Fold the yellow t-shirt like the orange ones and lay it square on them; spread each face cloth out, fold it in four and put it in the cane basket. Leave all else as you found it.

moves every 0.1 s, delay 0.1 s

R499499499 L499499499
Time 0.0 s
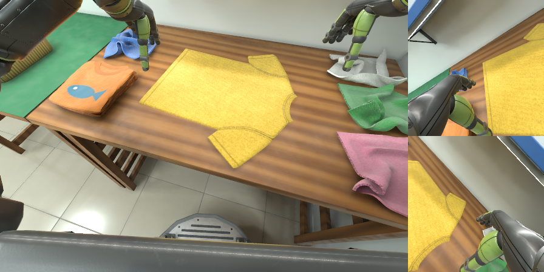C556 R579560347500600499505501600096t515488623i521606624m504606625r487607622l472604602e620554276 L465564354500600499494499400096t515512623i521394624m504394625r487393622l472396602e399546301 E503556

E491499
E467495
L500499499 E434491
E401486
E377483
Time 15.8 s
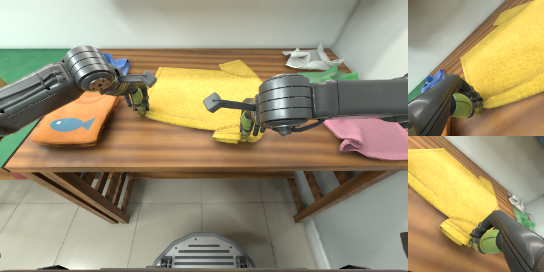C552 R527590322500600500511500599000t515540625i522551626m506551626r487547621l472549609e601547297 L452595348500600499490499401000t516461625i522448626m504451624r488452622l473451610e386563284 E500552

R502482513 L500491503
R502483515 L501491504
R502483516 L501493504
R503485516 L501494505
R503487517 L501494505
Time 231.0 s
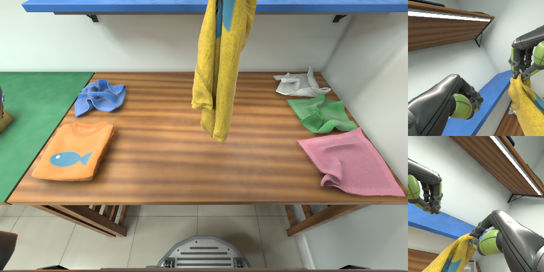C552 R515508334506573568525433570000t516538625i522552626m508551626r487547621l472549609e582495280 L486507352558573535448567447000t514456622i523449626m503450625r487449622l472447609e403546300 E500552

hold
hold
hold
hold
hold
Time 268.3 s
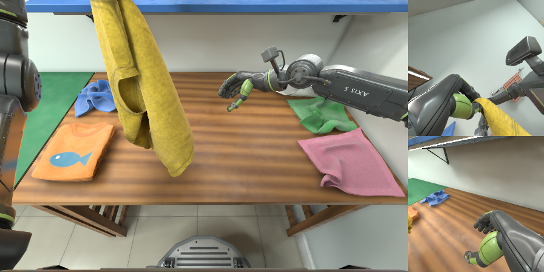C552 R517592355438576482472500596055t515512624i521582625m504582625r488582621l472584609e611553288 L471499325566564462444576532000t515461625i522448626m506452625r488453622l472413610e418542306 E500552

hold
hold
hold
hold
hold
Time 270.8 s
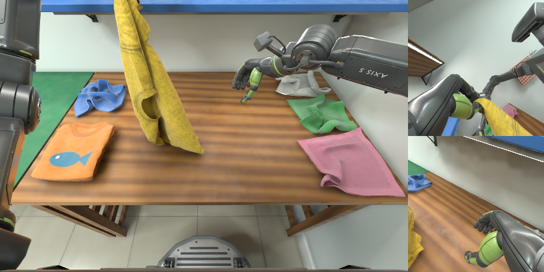C552 R528586357464593493481500598055t515512624i521582625m504582625r488582621l472584609e610540287 L467523340571566476438575521000t515461625i522448626m506452625r488453622l472413610e410555303 E500552

R500498500501501495500 L480527486500499501500
R499499499501501495500 L482526487500499501500
R499499499501501495500 L483525488501499501500e481517483
R498499499501501495500 L484525488501499502500
R497499499501501495500 L484525487500499502500
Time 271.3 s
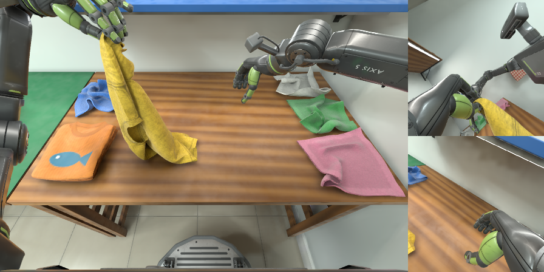C552 R528586357473596495483500599055t515512624i521582625m504582625r488582621l472584609e608538289 L456538333571567478436574520000t515461625i522448626m506452625r488453622l472413610e398568294 E500552

R497499499501501496500 L484525487500499501500
R497499499501501496500 L484524487500499501500
R496499499501501496500 L485525487500499502500
R495499498500501496500 L485524487
R496499498500501496500 L486522488501499501500
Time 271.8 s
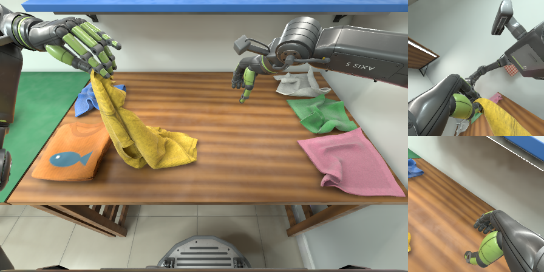C552 R526586357482598497485500599055t515512624i521582625m504582625r488582621l472584609e603535292 L447554326569569481433572518000t515461625i522448626m506452625r488453622l472413610e388578281 E500552

R496499499501501497500 L488519489501499502500e488505482
R497499499501500498500 L492514491
R498499499 L495509494
R499499500500500499500 L498504497
hold
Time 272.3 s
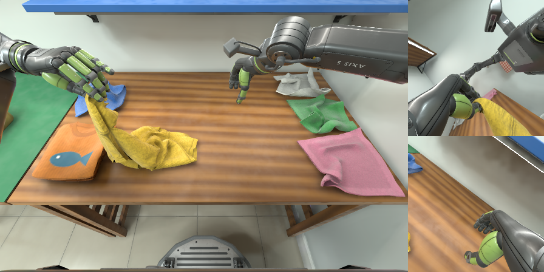C552 R524586357486599498486500599055t515512624i521582625m504582625r488582621l472584609e601534294 L441563322568571482432571518000t515461625i522448626m506452625r488453622l472413610e384581275 E500552

R501498499
hold
hold
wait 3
L502499499
hold
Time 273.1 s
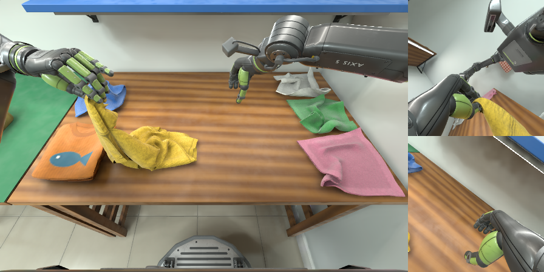C552 R524586357487599498486500599055t515512624i521582625m504582625r488582621l472584609e601534294 L441563322568571482432571518000t515461625i522448626m506452625r488453622l472413610e384581275 E500552

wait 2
R501499499
R498500497t500505500i500495500m500495500r500495500l500496500
R491502494500501501500
R483504489500502501500t500505500i500498500m500499500l500496500
R475506484500503501500t501517497i500492499m500496499
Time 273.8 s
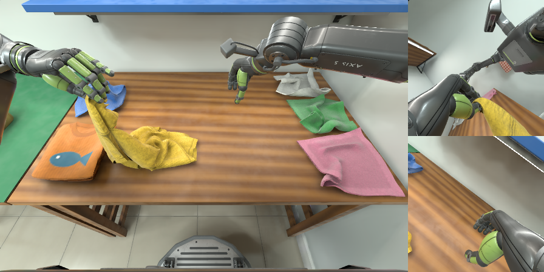C552 R522587356486599498486500599048t515515624i521578625m504579625r488579622l472581610e600534295 L442563322568571482432571518000t515461625i522448626m506452625r488453622l472413610e384581275 E500552

R470507482500503502500t500506500i500496500m500497500e482497511
R469508482500503502500t501514497i500491499m500494499e479497512
R470507482500504502500t499491501i500504500m500501500
R470508482499504502500
R470508481499503502500i500506501
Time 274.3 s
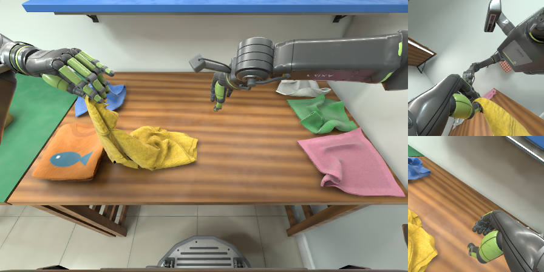C552 R507591348483599499492500600030t516528623i521571624m504574625r488578622l472579610e591533300 L442563322568571482432571518000t515461625i522448626m506452625r488453622l472413610e385581275 E500552

R470507481500503502500
R472506483501503502500
R475506484500503502500
R480505487
R486503491500501501500
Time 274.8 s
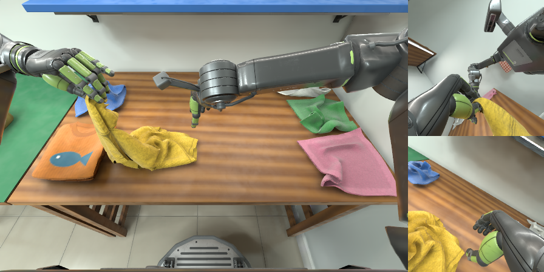C552 R491595338480598500499500600045t514517624i521577625m504577625r488578622l472579610e577534306 L442563322568571482432571518000t515461625i522448626m506452625r488453622l472413610e385581275 E500552

R492501494
hold
hold
hold
hold
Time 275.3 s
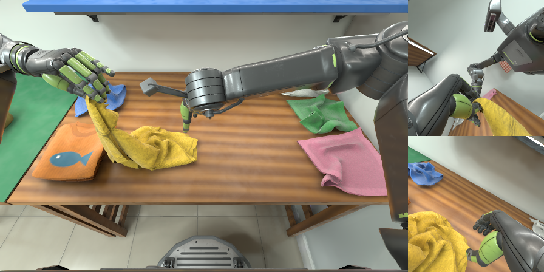C552 R486596336479598500500500600045t514517624i521577625m504577625r488578622l472579610e573535308 L442563322568571482432571518000t515461625i522448626m506452625r488453622l472413610e385581275 E500552

R495499500t501504500i500495500m500496500r500495500l500496500 L499499498
R489500500500498500500t501510499i500495499m500498500 L497499498
R482500499500496500500t500504500i500496500m500496500 L494500497500499500500
R478501499500495500500t501513498i500493499m500497500 L492500496500498500500
R477502499500494500500t500498501i500500501m500498501 L491500496500497500500
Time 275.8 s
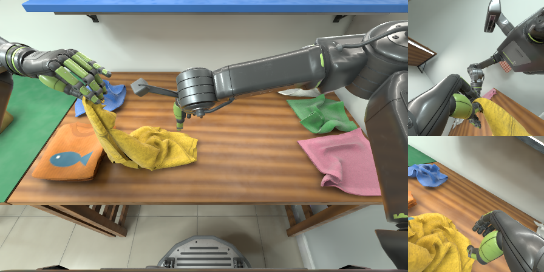C552 R480596336479598499496500600034t515523624i521572625m504573625r488573622l472575610e569535309 L440563322569571482432571517000t515461625i522448626m506452625r488453622l472413610e384581274 E500552

R478503499500493500500i500501500 L491501496500497500500
R478503500500492501500 L491502495500497501500
R479504500501492501500 L491502495500496501500
R480506499501491500500m500500499 L490502496500495500500
R481508499500491499500 L489502496500495500500
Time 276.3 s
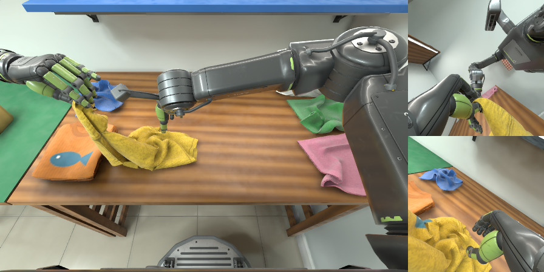C552 R468599336479598496481500598035t515522625i521572625m504572626r488573622l472575610e560538310 L434564320569571487430571513000t515461625i522448626m506452625r488453622l472413610e380581268 E500552

R483509499500491499500 L489502495500495500500
R486510499501492498500 L491502495500495500500
R491509499501494498500 L493502497500496500500
R494506499501495499500 L495501498500497500500
R497502500
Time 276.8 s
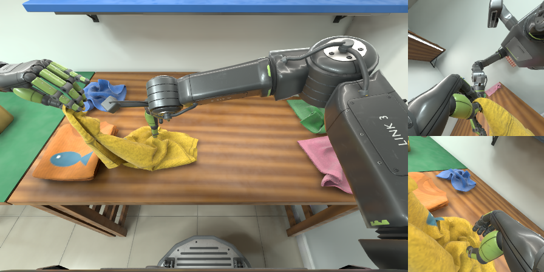C552 R460605336484598494467501595035t515522625i521572625m504572625r488573622l472575610e553541311 L429566319571571493430571507000t515461625i522448626m506452625r488453622l472413610e377580261 E500552

hold
hold
hold
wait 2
R501499497501504499500t500501499r500499500l500498500
R501501495501508498500t500506499i500498500m500499500
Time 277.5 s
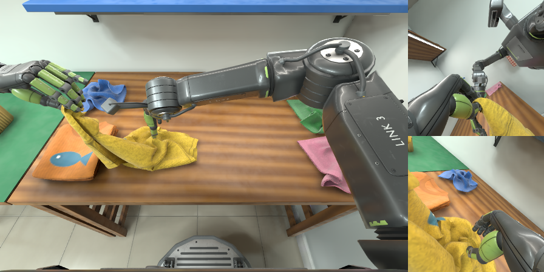C552 R459605336484599494467500594035t515522625i521572625m504572625r488573622l472575610e552542311 L428566319571571493430571506000t515461625i522448626m506452625r488453622l472413610e376580260 E500552

R501503493501512497500t500501500i500501500m500501500r500499500e484501499
R501504493501513496500t500506499i500497500m500499500e483509500 Le498497498
R500506494501510496500t500498500i500499500e486514500
R500508496501506497500i500499500e489514500
R501509498500503498500t500496501e492513500
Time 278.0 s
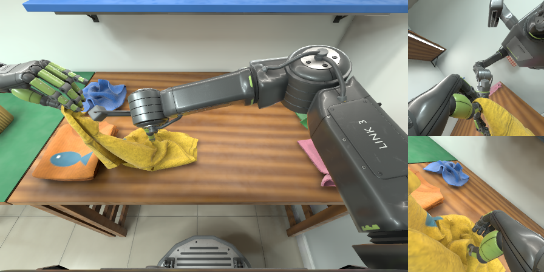C552 R460608334489599499485500599030t515526624i521570625m504571625r488572621l472573610e546544311 L428566319570571493430571506000t515461625i522448626m506452625r488453622l472413610e376579260 E500552

R501508498500502499500e495512500
R501506499e497512500
R501505499e499513501
hold
hold
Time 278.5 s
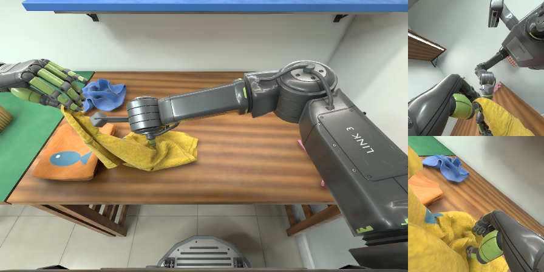C552 R460612333491600499488500599033t515523624i521570625m504571625r488572621l472573610e544551311 L428566319571571493430571506000t515461625i522448626m506452625r488453622l472413610e376580260 E500552

hold
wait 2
Rt500504500i500497500m500497500r500497500l500497500
Rt500505500i500496500m500496500r500495500l500495500
Rt500505500i500496500m500496500
Rt500505500i500496500m500496500r500495500l500495500
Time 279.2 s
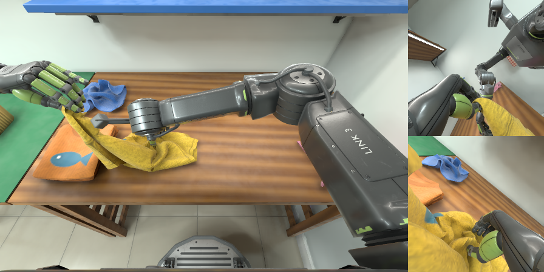C552 R460612333491600499488500599026t515526624i521567625m504568625r488568622l472570610e544552311 L428567319571571493430571506000t515461625i522448626m506452625r488453622l472413610e376579260 E500552

Rt500504500i500496500m500496500r500495500l500494500
Rt500504500i500496500m500496500r500495500l500494500
Rt500504500i500496500m500496500r500495500l501494500
Rt500504500i500496500m500496500r500495500l501494500
Rt500505500i500496500m500496500r500495500l500494500
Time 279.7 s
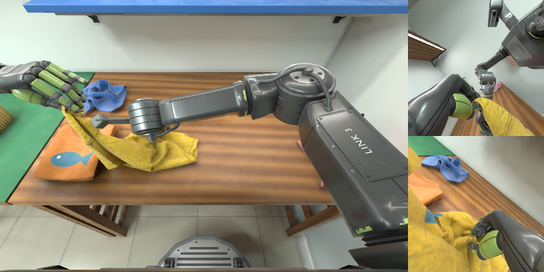C552 R460612333491600499488500599014t515532625i521562625m504562625r488561622l472561610e544552311 L428567319571571493430571506000t515461625i522448626m506452625r488453622l472413610e376579260 E500552

Rt500505500i500495500m500496500r500495500l500494500
Rt499505500i500495500m500496500r500495500l500494500
Rt499505500i500495500m500496500r500495500l500494500
Rt500505500i500495500m500496500r500495500l500494499
Rt500506500i500495500m500496500r500495500
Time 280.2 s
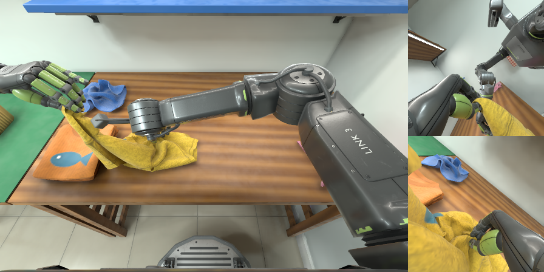C552 R460612333491600499488500599002t515539625i521555625m504556625r488554622l472553610e544552311 L428567319571571493430571506000t515461625i522448626m506452625r488453622l472413610e376579260 E500552

Rt500507499i500494499m500495500r500495500
Ri500493498m500495500
Rt500503499i500496499m500495500
Rt500504499
Rt501518494i499489496m500496498
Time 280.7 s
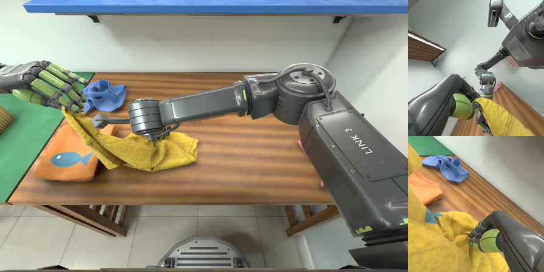C552 R460612333491600499488500599000t515539626i522554627m504551626r488547622l472549609e544552311 L428567319571571493430571506000t515461625i522448626m506452625r488453622l472413610e376579260 E500552

Rt503534485i498481492m501493495
Rt506547474i497474487m501489493
hold
hold
hold
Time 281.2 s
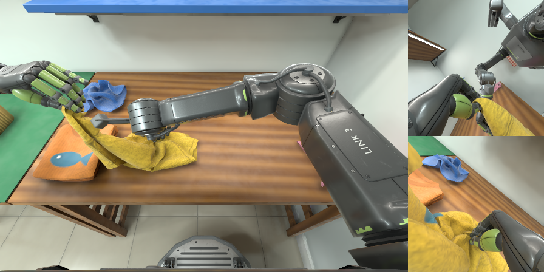C552 R460612333491600499488500599000t515543625i522555627m502548624r488547622l472549609e544552311 L428567319571571493430571506000t515461625i522448626m506452625r488453622l472413610e376579260 E500552

Ri497472486
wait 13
R503495498e501502501
R505490497e504503501
R507484497500501501500e507504501
R509480497500502502500e508499501
R510479497e511496501
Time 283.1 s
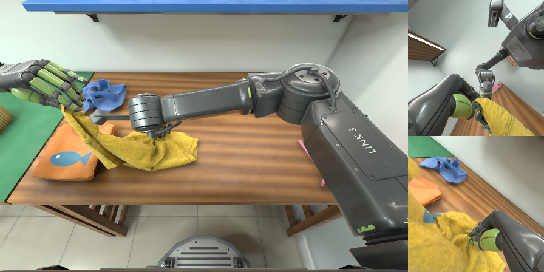C552 R461608333490600499488500599000t516543625i522555627m502548624r488547622l472549609e546552311 L428566319571571493430571506000t515461625i522448626m506452625r488453622l472413610e376579260 E500552

R510479496500501502500e510493501
R509482496e508491500 Le500501499
R508484497500501501500
R506487497499501501500
R504489498
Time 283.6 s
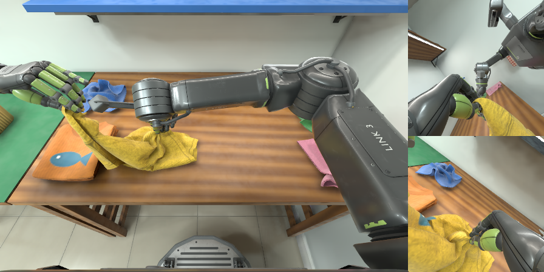C552 R466599331487599499491500600000t516543625i522555627m502548624r488547622l472549609e552549312 L428566319571571493430571506000t515461625i522448626m506452625r488453622l472413610e376579260 E500552

R503495499
hold
hold
hold
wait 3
R506495497501500501500 L502495498500499500500
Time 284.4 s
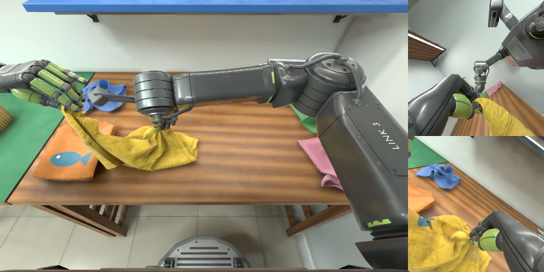C552 R466596331487599498491500600000t516543625i522555627m502548624r488547622l472549609e553548312 L428566319571571493430571506000t515461625i522448626m506452625r488453622l472413610e376579260 E500552

R513491496502500501500 L503490498501498500500
R521486495503501502500 L506485498501497500500
R525484493503501502500 L507482498500496499500
R527482492503500502500 L507481498500495499500
R527481492503500502500 L507480498500495499500t506459476
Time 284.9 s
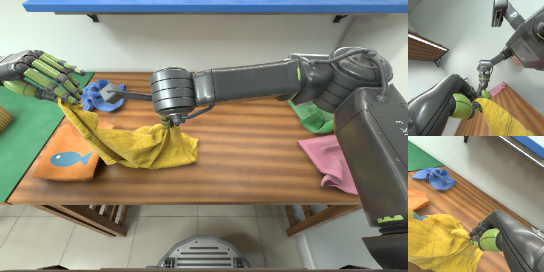C552 R475590329484599503492496600000t516543625i522555627m502548624r488547622l472549609e561545311 L430560318571570497430571502000t515461625i522448626m506452625r488453622l472413610e375577259 E500552

R527481493503500502500 L507480498500496499500e500498501
R526481493504500502500 L508481498501496499500e502502504
R525481493504501502500 L508481499501495499500e501501503
R525480493503501502500 L508481498500495499500
R525479494503500502500 L508480498500495499500
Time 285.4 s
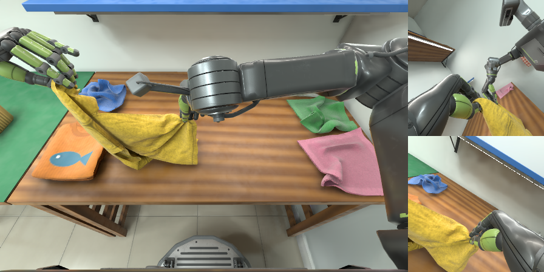C552 R489580326480597510493489599000t515543625i522555627m502548624r488547622l472549609e576540308 L434550318572569504431573497000t515461625i522448626m506452625r488453622l472413610e374576259 E500552

R524479494504500502500 L508480498500495499500
R524479494504500502500 L509481498500496499500
R524477494504500502500 L509481498501496499500
R523477495504501502500 L510481497501495499500
R522477495504501501500 L510481497500495499500
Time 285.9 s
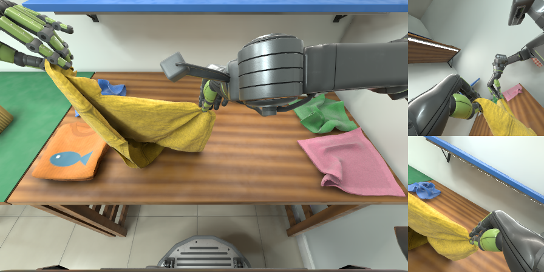C552 R501568323476596517494481598000t515543625i522555627m502548624r488547622l472549609e590536302 L438540318573568510433574491000t515461625i522448626m506452625r488453622l472413610e373573260 E500552

R522477494504500501500 L509481497500496499500
R522476494504500502500 L509482497500495499500e498491500
R522476495504501502500 L511482497501495499500e497490498
R522476495504500501500 L511481497501495498500
R521475495504500501500 L510481497500495498500
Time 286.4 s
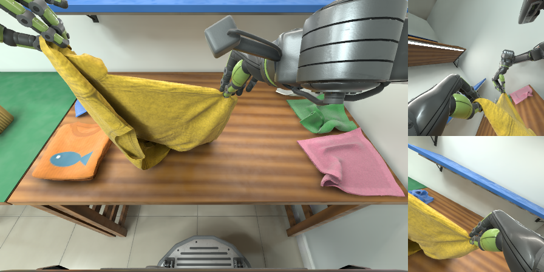C552 R513556321473593524495474596000t515543625i522555627m502548624r488547622l472549609e601533294 L443530318573566517435575486000t515461625i522448626m506452625r488453622l472413610e372569260 E500552

R521475495505501502500 L510481497500495499500
R521475495505501502500 L511481497501495499500
R521476495505500501500 L511480498501495499500
R521475495505500501500 L510480498500495499500
R520475495505501501500 L510480498500495498500
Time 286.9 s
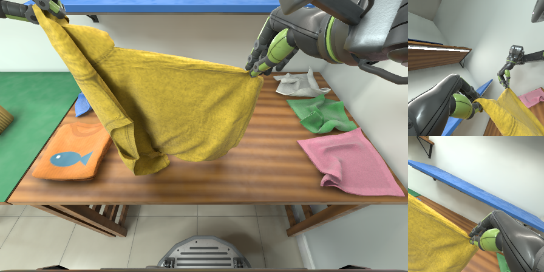C552 R525541319471590534497464593000t515543625i522555627m502548624r488547622l472549609e613531282 L449519317572564525439577480000t515461625i522448626m506452625r488453622l472413610e372563262 E500552

R520475495505501501500 L510480498501494498500
R520475495505500501500 L510479498501494499500
R520474495506501502500 L511479498501494499500
R519475496506501501500 L511479499501495499500
R517477496505501501500 L509481499500495499500
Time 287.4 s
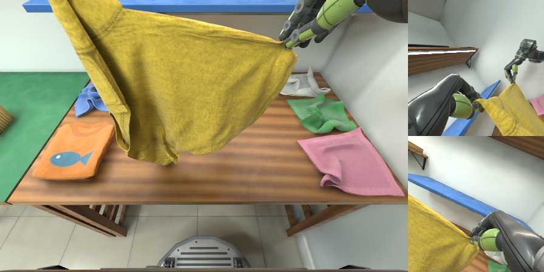C552 R535528317469585543499455589000t515543625i522555627m502548624r488547622l472549609e620531273 L454508317571562533443578475000t515461625i522448626m506452624r488453622l472413610e373557266 E500552

R514480497504501501500 L508484499500495499500
R511485497504500501500 L506487498501496499500
R508489498503500500500 L504491498e500492501
R504494499 L502495499500499500500
hold
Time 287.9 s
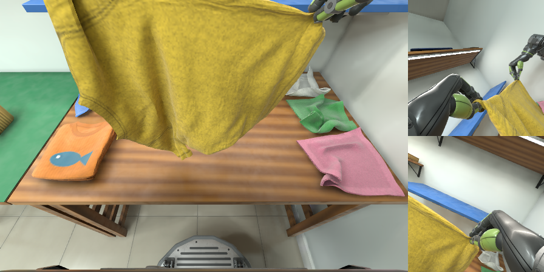C552 R540520317469582548500450586000t515543625i522555627m502548624r488547622l472549609e622531269 L457503317569562537445579472000t515461625i522448626m506452624r488453622l472413610e374553268 E500552

hold
L499499500
hold
R501499499
hold
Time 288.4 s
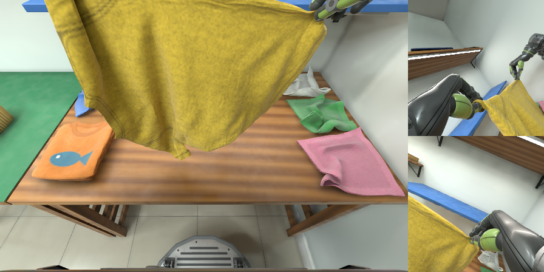C552 R540520317469582548500450586000t515543625i522555627m502548624r488547622l472549609e622531269 L457503317569562538446579471000t515461625i522448626m506452624r488453622l472413610e374552268 E500552

hold
hold
hold
hold
hold
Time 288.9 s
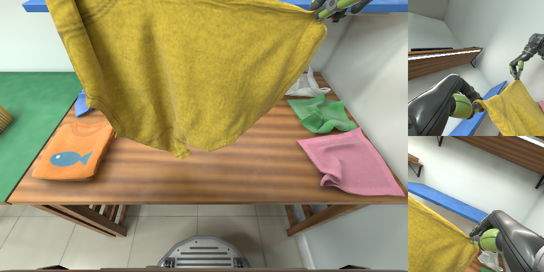C552 R540520317469582548500450586000t515543625i522555627m502548624r488547622l472549609e622531269 L457503317569562538446579471000t515461625i522448626m506452624r488453622l472413610e374553268 E500552

hold
hold
hold
hold
hold
